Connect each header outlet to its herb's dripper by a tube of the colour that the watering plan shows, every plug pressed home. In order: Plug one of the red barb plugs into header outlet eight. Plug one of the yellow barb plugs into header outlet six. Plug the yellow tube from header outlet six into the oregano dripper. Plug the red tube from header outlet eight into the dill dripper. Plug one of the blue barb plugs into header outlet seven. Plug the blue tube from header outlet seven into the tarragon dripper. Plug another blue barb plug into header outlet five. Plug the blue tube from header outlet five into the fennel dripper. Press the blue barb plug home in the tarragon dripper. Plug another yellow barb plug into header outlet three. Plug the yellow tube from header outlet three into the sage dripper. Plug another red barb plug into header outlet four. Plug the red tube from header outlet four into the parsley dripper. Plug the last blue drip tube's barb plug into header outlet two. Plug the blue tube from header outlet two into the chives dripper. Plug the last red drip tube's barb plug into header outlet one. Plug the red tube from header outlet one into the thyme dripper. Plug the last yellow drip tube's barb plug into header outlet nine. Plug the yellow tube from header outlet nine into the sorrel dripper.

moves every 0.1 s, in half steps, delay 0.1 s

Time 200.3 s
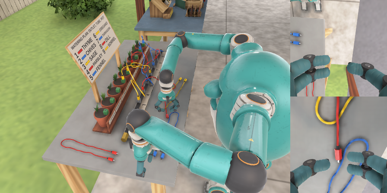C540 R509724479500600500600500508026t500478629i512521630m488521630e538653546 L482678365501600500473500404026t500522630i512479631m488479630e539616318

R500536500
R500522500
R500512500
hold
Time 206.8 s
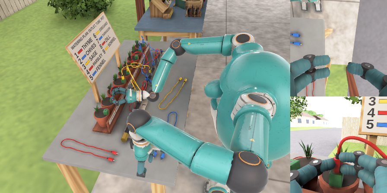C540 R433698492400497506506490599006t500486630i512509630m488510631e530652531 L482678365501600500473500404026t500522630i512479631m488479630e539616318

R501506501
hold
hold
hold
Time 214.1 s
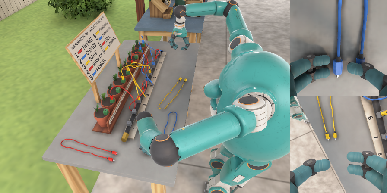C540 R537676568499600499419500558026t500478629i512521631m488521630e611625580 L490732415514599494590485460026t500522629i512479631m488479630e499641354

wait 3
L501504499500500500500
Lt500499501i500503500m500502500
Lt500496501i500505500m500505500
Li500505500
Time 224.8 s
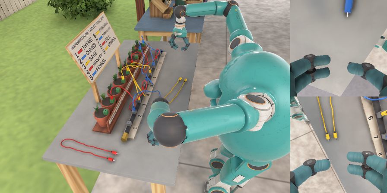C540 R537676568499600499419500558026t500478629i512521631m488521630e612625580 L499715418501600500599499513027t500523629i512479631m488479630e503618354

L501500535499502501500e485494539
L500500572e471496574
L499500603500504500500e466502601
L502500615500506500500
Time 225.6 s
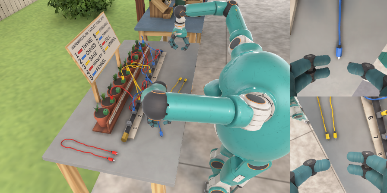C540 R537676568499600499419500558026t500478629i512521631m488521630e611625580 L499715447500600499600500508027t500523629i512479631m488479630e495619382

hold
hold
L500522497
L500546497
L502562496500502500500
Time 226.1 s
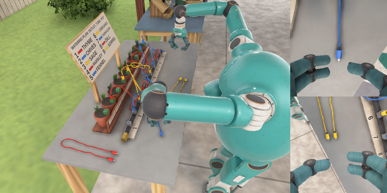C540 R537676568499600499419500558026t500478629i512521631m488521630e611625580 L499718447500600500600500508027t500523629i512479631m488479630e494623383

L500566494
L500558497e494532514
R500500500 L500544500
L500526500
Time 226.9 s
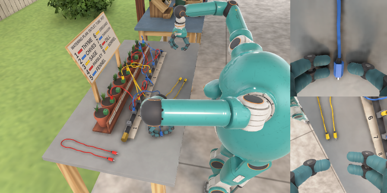C540 R537676568499600499419500558026t500478629i512521631m488521630e611625580 L499734446500600500600500507026t500522629i512479631m488479630e492631386

hold
Lt500496500i500504500m500504500
Lt500495500i500505500m500505500
Li500505500m500505500
Lt500497500i500505500m500505500
Lt500498500i500505500m500505500
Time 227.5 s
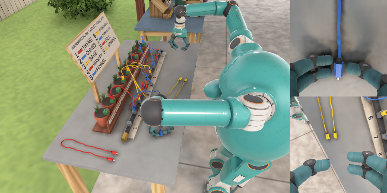C540 R537676568499600499419500558026t500478629i512521631m488521630e611625580 L499734446500600500600500507017t500518629i512484631m488483630e492631386

Lt500497500i500505500m500505500
Lt500499500i500505500m500505500
Lt500498498i500503498m500502498
Lt500491494i500507495m500507495
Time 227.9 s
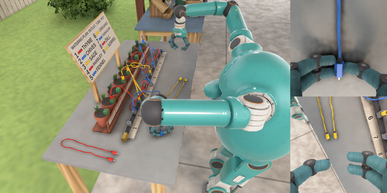C540 R537676568499600499419500558026t500478629i512521631m488521630e611625580 L499734446500600500600500507012t500517630i512488631m488488631e492631386

Lt500484489i500512492m500512492
Lt500483489i500513492m500512493
Lt500485491i500513493m500514493
Lt500485491i500513493
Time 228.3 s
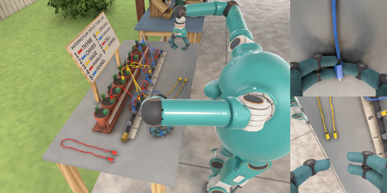C540 R537676567499600499419500558026t500478629i512521631m488521630e611625580 L499734446500600500600500507007t500513627i512490629m488489629e492631386

Lt500484490i500513493
Li500514493m500515493
L500498500
L497484500503500500500
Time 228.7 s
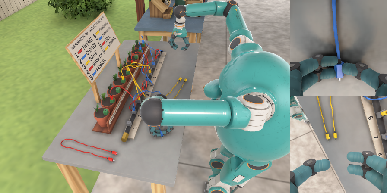C540 R537676568499600499419500558026t500478629i512521631m488521630e611625580 L499733446500600500600500507006t500513628i512491629m488489630e492631386

L493462501506498503500t500483489i500514492m500516492
L486438502514496506500
L477422502522496509500
L466410502532494513500e522450421
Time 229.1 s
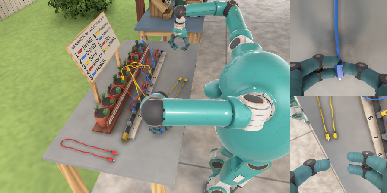C540 R537676568499600499419500558026t500478629i512521631m488521630e611625580 L497723447496600508600503509006t500513629i512492630m488490630e494624377

L457404505541490517500e529456409
L450406506546488517500e535474403
L440412507549488517500e538490406
L428432511552490517500t500482488i500515492m500516491e532510420
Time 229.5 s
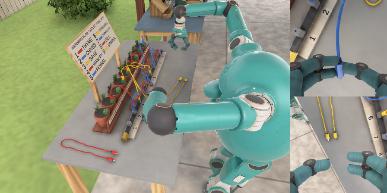C540 R537676567499600499419500558026t500478629i512521631m488521630e612625580 L487703449483591537598511519006t500514629i512492630m488490630e501617357

L413450516553490515500
L401464517553490515500
L393470519553492515500
L391478519555492514500
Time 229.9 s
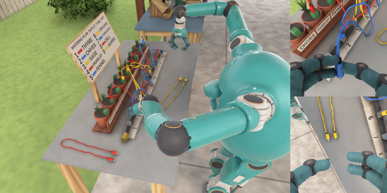C540 R537676568499600499419500558026t500478629i512521631m488521630e611625580 L467692453469568567594512531006t500514629i512492631m488490631e504626347

L389480520558494514500
L392484523556494513500
L396490524553496513500
L407502528549496511500
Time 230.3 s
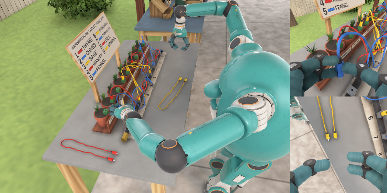C540 R537676567499600499419500558026t500478629i512521631m488521630e611625580 L444687459461533586592507539006t500514629i512492631m488490631e501645349

L424514534544496508500t500480487i500515490m500516491
L447532537534498506500
L467540535524498505500
L481534526514498503500
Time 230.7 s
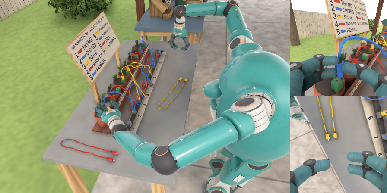C540 R537676568499600499419500558026t500478629i512521631m488521630e611625580 L429690466460505591591501540005t500513630i512492631m488490631e498662361

L491524517507498502500
L497512508
hold
hold
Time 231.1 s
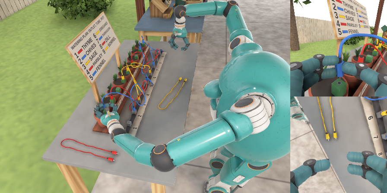C540 R537676568499600499419500558026t500478629i512521631m488521630e611625580 L427694469459500591591500541005t500513630i512492631m488490631e498666365

hold
hold
L500504503500500503500
L500508503498500504500
L500508503498500504500
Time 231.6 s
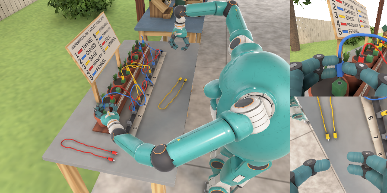C540 R537676568499600499419500558026t500478629i512521631m488521630e611625580 L427695469459500591591502541005t500513630i512492631m488490631e498667365

L500508503498500504500
L498508504498500504500
L498508504498500504500
L500510503500500503500
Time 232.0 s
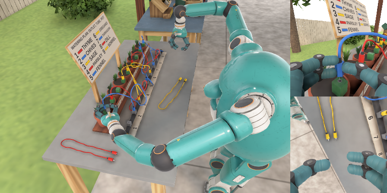C540 R537676567499600499419500558026t500478629i512521631m488521630e611625580 L427697470459499591591505541005t500513630i512492631m488490631e498668367

L500516500
L500518500
L500524500
L500530500
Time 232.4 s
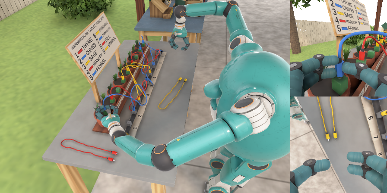C540 R537676567499600499419500558026t500478629i512521631m488521630e611625580 L427699470459498591591506541005t500513630i512492631m488490631e498670368

L500536500
L500534500
hold
L500522500
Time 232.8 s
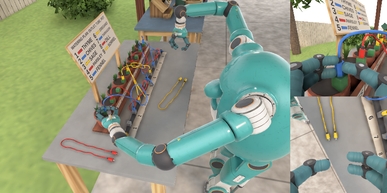C540 R538676567499600499419500558026t500478629i512521631m488521630e611625580 L427700470459497591591506541005t500513630i512492631m488490631e499671369

L500512500
L500510500
hold
hold
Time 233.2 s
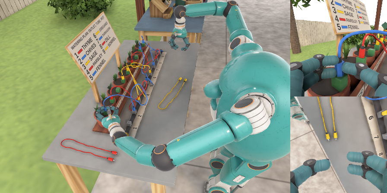C540 R537676567499600499419500558026t500478629i512521631m488521630e611625580 L427700470459498591591506541005t500513630i512492631m488490631e498670368

hold
L499502501500500500500
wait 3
L500500500
hold
hold
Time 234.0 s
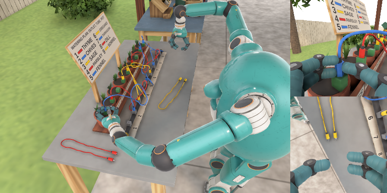C540 R537676568499600499419500558026t500478629i512521631m488521630e611625580 L427700470459498591591506541005t500513630i512492631m488490631e499670368

hold
Lt500480486m500517490
Lt500483488i500513491m500514492
Lt500494495i500502496m500504496
Lt500505498i500491499m500493499
Lt500509500i500487500m500489500
Lt500510501i500486501m500488501
Lt500506501i500493501m500493501
Lt500502500i500498500m500498500
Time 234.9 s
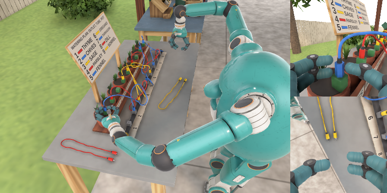C540 R537676568499600499419500558026t500478629i512521631m488521630e611625580 L427700470459498591591506541025t500522630i512479631m488479631e499670368

hold
Lt500499500
hold
L503502492
L509502480
L516498462499498499500
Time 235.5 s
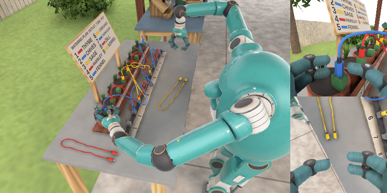C540 R537676568499600499419500558026t500478629i512521631m488521630e611625580 L428700469459498591591506541026t500522630i512479631m488479631e499670366

L524494447496498498500
L524486438487496495500
L523476443478494491500
L517462454465488484500
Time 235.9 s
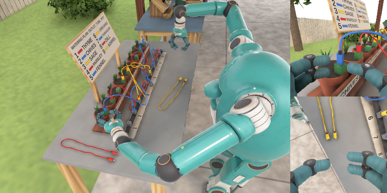C540 R537676567499600499419500558026t500478629i512521631m488521630e611625580 L432698457456506590590506544026t500522630i512479631m488479631e503664350

L511452465452482479500
L508446470443478475500e498406477
L505446470438474473500e487396504
L504450466438470476500e482402525
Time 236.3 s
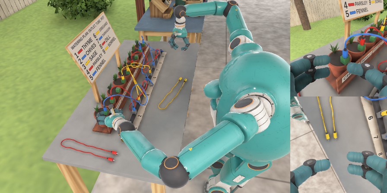C540 R537676567499600499419500558026t500478629i512521631m488521630e611625580 L434689449448544573584510553026t500522630i512479631m488479631e503646345

L504460458438466476500
L501474443441462473500
L500488431445462472500
L500506422451460469500
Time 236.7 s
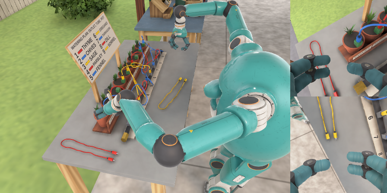C540 R537676568499600499419500558026t500478629i512521631m488521630e611625580 L435681437446577532571522567026t500522630i512479631m488479631e500631353

L499526418461458465500
L497554428478460460500
L496582443494462456500
L495604457511462451500
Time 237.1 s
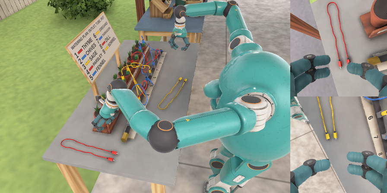C540 R537676568499600499419500558026t500478629i512521631m488521630e611625580 L435689420465594499556521580026t500522630i512479631m488479631e497632360

L495614466524464447500
L495600472527472453500
L496572482522480465500
L499540490515488481500
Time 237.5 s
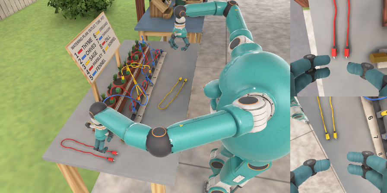C540 R537676567499600499419500558026t500478629i512521631m488521630e611625580 L435711413500599510537490592026t500522630i512479631m488479631e495645364

hold
hold
hold
hold
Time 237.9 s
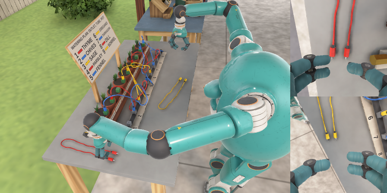C540 R537676568499600499419500558026t500478629i512521631m488521630e611625580 L435715412505599515533484593026t500522630i512479631m488479631e495647365

hold
L499522499500502500500
L497546497500506500500
L499564496499506499500
L499566496500506500500
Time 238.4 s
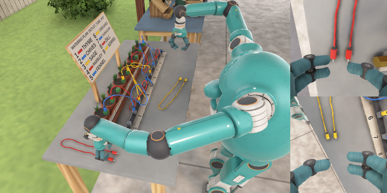C540 R537676567499600499419500558026t500478629i512521631m488521630e611625580 L435721412506599514536484592026t500522630i512479631m488479631e495651367

L499558499
L499542499
L500526500
L500516500
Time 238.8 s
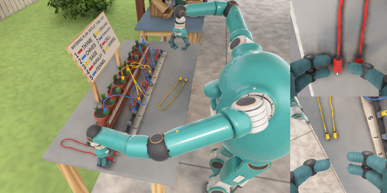C540 R537676567499600499419500558026t500478629i512521631m488521630e611625580 L435732411506599514538484591026t500522630i512479631m488479631e495656369

hold
hold
hold
Lt500496500i500505500m500505500
hold
